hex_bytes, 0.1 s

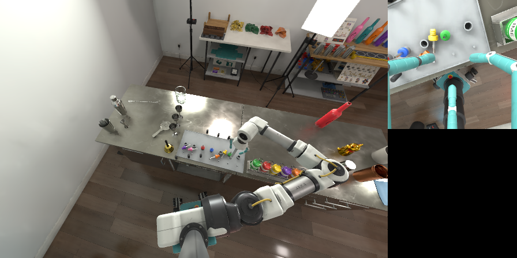R 267 958 362, 0 100 0, 40 0 -92, 66, tips 0 -40 199, 34 20 200, -34 19 200. Base. Camera 1148, -1 87 50, 100 1 0

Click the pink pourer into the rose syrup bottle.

71075F8517FB7FE8A29DD800800800800800800800800800800800800
